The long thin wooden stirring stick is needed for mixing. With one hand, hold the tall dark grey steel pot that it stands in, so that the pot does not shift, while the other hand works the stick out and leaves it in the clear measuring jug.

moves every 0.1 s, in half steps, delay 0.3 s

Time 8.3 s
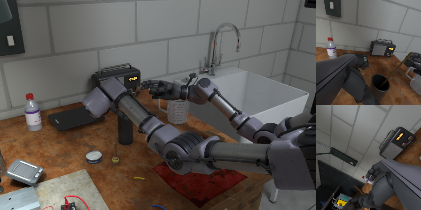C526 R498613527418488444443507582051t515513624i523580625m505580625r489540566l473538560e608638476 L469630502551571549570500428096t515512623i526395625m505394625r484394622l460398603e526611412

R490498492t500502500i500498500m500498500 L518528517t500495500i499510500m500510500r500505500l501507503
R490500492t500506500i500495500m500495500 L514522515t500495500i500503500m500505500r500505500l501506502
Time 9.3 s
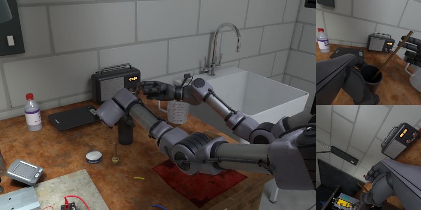C526 R492613524418488444443507582034t515523624i523572625m505572625r489540566l473538560e603636474 L477642509551571550570500429068t515494624i524411626m505412625r486412622l463413609e532614416

R492498495i500499500m500499500r500500499 Lt500498500i500503500m500504500r500503500l501502500
R494500494t500499500 Li500504500m500501500
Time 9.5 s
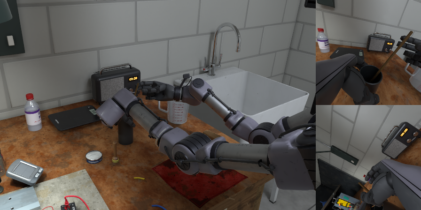C526 R491613523418488444443507582030t515524624i522569625m505569625r489540566l473538559e602636473 L477642509551571550570500429066t515493624i524411626m505413625r486413622l464413609e532614416

R495500496t500499500 Lm500499500
Rt500504499i500498499m500498499 Lt500498500i500499500m500501500r500502500l500502500
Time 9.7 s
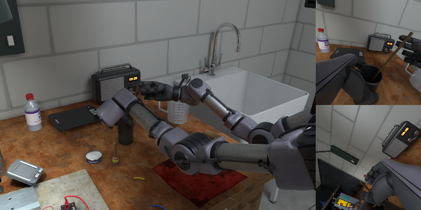C526 R490612522417488445444507582025t515526624i522567625m505567625r489540566l473538559e601635473 L477642509551571550570500429062t515490624i524412626m505413625r486415622l464415609e532614416

Rt500501500i500499500m500499500 Lt500494500i500501500m500502500r500503500l501503500
Rt500501500 Lt500492500i500502500m500504500
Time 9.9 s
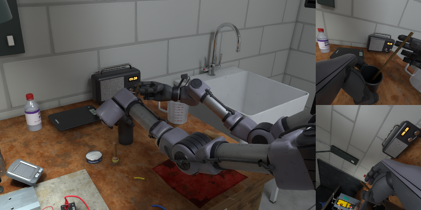C526 R489612522417488445444507583024t515527624i522567625m505566625r489540566l473538559e601635472 L477642509551571550570500429061t515490624i524414626m505414625r486416622l464416609e532614416

Rt500504499i500499500m500498500r500500499l500500499 Lt500489499i500505499m500504499
Rt500501500i500499500m500498500r500500501l500500501 Li500504500m500504499
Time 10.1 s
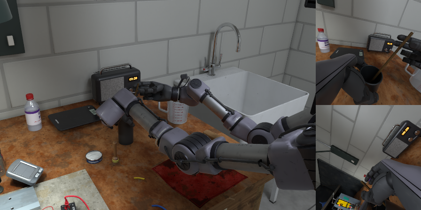C526 R489612522417488445444507583024t515527624i522566625m505566625r489540566l473538559e601635472 L477642509551571550570500429060t516490624i524415626m505414625r486417622l464417609e532614416

R498500501t500502501i500496501m500496501r500500501l500500501 Lt500489499i500505500m500506499r500502500l500502500
Rt500501501m500496501 Li500506500m500507500r500503500
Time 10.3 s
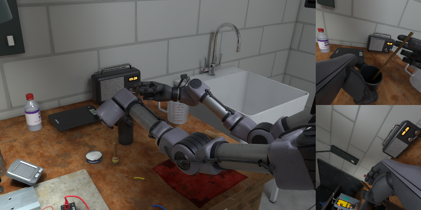C526 R489612522417488445444507583022t515528624i522566625m505566625r489540566l473538559e601635472 L477642509551571550570500429057t515487624i524415626m505415626r486419622l465419609e532614416

Rt500503500i500495500m500495500 Lr500502500
Rt500505500i499493499m500494499 Ll500501500
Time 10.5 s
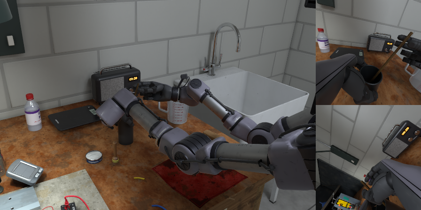C526 R489612522417488445444507583019t515530623i522565625m505564625r489540565l473538559e601635472 L477642509551571550570500429056t515486624i524416625m505415625r486419622l465419609e532614416

Ri499493500m500494500
Rt500504500m500495500
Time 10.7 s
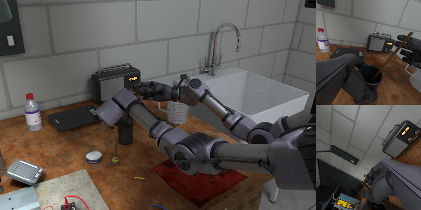C526 R489612522417488445444507583016t515530624i522563626m505562626r489540566l473538560e600635472 L477642509551571550570500429055t515486624i524417626m505415625r486420622l465421609e532614416

Rt500504500i499494500m500495500
Rt500504500m500496500
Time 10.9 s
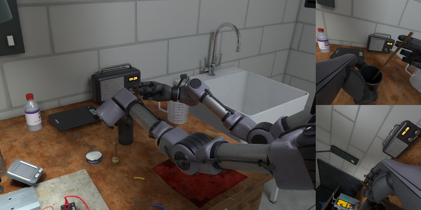C526 R489612522417488445444507583011t515533624i522559625m505558625r489540566l473538560e600635472 L477642509551571550570500429055t515487624i524417626m505415626r486420622l465421609e532614416

Rt500501499i500498499m500499499
Rt500506498i500497498m500498498r500500499l500500499
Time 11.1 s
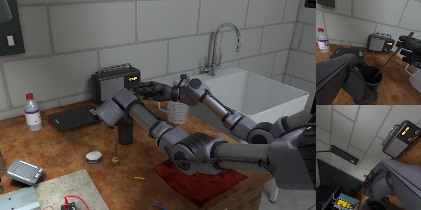C526 R489612522417488445444507583004t515535624i521555626m505554626r489540566l473538560e600635472 L477642509551571550570500429055t515487625i524417626m505416626r486420622l465421609e532614416

Rt501511496i500496498m500496497r500500497l500500497
Rt501512496i500495498m500495498
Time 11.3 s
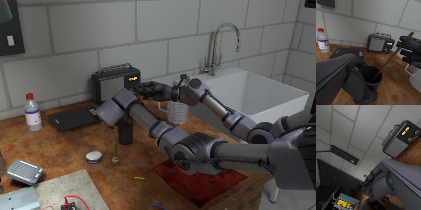C526 R489612522417488445444507583001t515536625i521553626m505553626r489540566l473538560e600635472 L477642509551571550570500429055t515487625i524417626m505416626r486420622l465421609e532614416

Rm500495498r500500497l500500497
Rt501510497i500494498r500500497
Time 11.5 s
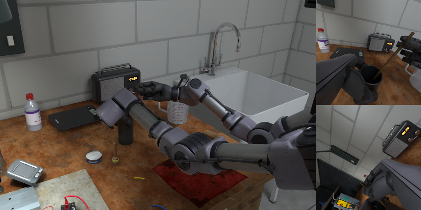C526 R489612522417488445444507583001t515536624i521552625m505553625r489540566l473538560e600635472 L477642509551571550570500429055t515487625i524417626m505416626r486420622l465421609e532614416

Rr500500497l500500498
Rr500500497l500500498
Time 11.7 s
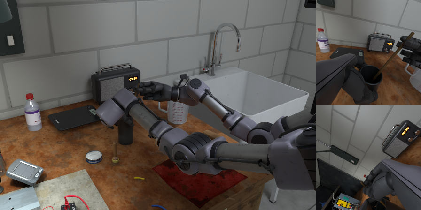C526 R489612522417488445444507583000t515538624i521552625m505553625r489540564l473538557e600635472 L477642509551571550570500429055t515487625i524417626m505416626r486420622l465421609e532614416

R502498499
R503484501r500501497l500501498 Lt501488499i500505500m500506499
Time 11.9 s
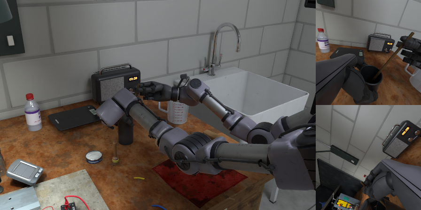C526 R489612522417488445444507583000t515538624i521552625m505553625r489540562l473538556e600635472 L477642509551571550570500429055t515487625i524417626m505416626r486420622l465421609e532614416

R502468503501500502500
R504454507
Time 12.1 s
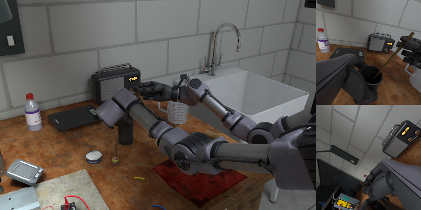C526 R489612522417488445444507583000t515537624i521552625m505552625r489540560l473538555e600635472 L477642509551571550570500429055t515487625i524417626m505416626r486420622l465421609e532614416

R507448507503500501500r500501499l500501498
R509436506503502501500
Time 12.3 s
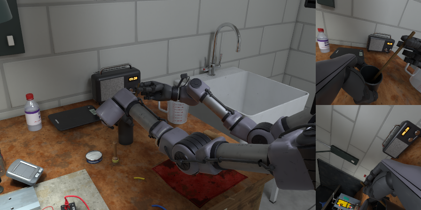C526 R489611522417488445444507583000t515537624i521552625m505552625r488541558l473538554e600635472 L477642509551571550570500429055t515487625i524417626m505415626r486420622l465421609e532614416

R508424509504502502500
R508418509504502502500
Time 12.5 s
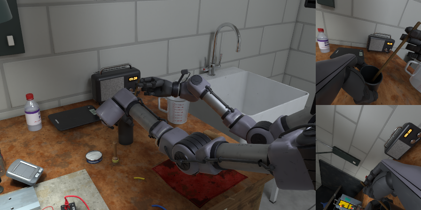C526 R489606522417488445444506583000t515537624i521552625m505552625r488541557l473539553e600634473 L477642509551571550570500429055t515487625i524417626m505416626r486420622l465421609e532614416

R511412510504502502500
R511414510504500502500
